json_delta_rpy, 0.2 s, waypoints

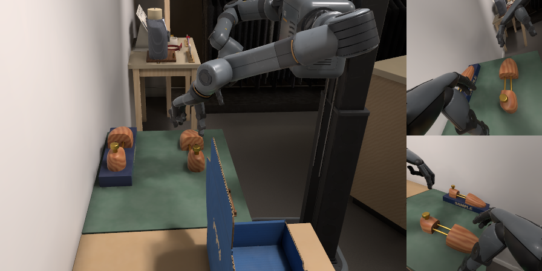R 401 -8 148, -4 42 -91, 100 9 0, 94, tips 17 -8 123, 29 102 125, 6 102 124, -17 101 122. L 468 273 183, 0 0 -100, -72 69 0, 79, tips 17 1 123, 28 -95 125, 6 -94 124, -13 -40 66. Base. Camera 475 1337 703, -4 -89 -46, -100 4 2

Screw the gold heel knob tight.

{"done": true}
